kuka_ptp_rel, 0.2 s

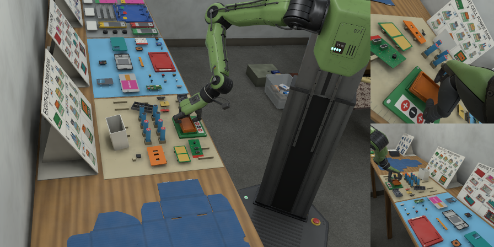R joints -50 62 119 -72 93, 218 -474 28, -20 -18 -96, 65 -76 1, 28, tips 16 17 107, 16 77 108, 7 44 66, -10 41 59. Torso joints 769. Base. Camera 1406 -114 922, -77 -24 -59, -36 93 10

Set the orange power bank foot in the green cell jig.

PTP_REL {A1 2.48, A2 -2.55, A3 -0.28, A4 -3.55, A5 -0.23}
GRIP(12.7)
SET_index({index_x 0.9, index_y -1.1, index_z -0.1})
SET_middle({middle_x 0.0, middle_y 0.0, middle_z -1.8})
SET_ring({ring_x 0.0, ring_y 0.2, ring_z -1.6})
